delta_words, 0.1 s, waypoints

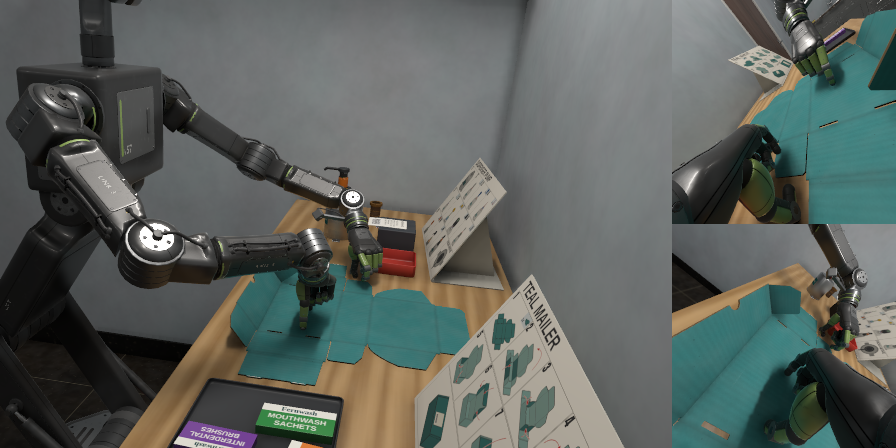R -15 578 1062, 0 100 0, 12 0 99, 46, tips 15 5 123, 14 89 124, 6 44 75, -10 40 66, -22 39 60. L 111 589 1276, 8 96 -27, -28 28 92, 29, tips 16 -16 107, 16 -77 108, 6 -44 75, -10 -40 66, -21 -39 59. Base. Camera 1394, 3 32 95, 100 -8 0

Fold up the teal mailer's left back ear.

R left 2 down 16 near 2 tipaway 0 close 15t500508501i500498500m501500500r500500500l501500500 L left 4 down 2 near 18 tipaway 1 close 1t499499499i500500500m500500499r500500500l500500499 B500500500
